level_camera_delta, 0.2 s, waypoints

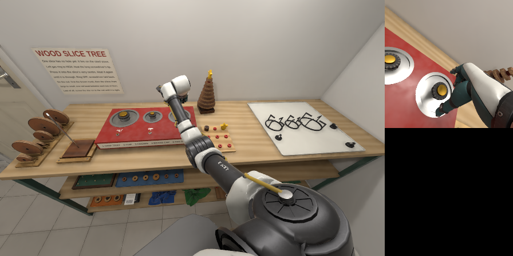R -65 473 658, 0 100 0, -10 0 100, 72, tips 15 -12 123, 17 105 124, 6 44 78, -10 41 65, -22 39 60. Base. Head -36 41. Camera 611, 3 70 71, 100 -4 0

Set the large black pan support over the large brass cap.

R500501500500500500499t500499500i498501500m501500496r500500500l500500500 B500500500
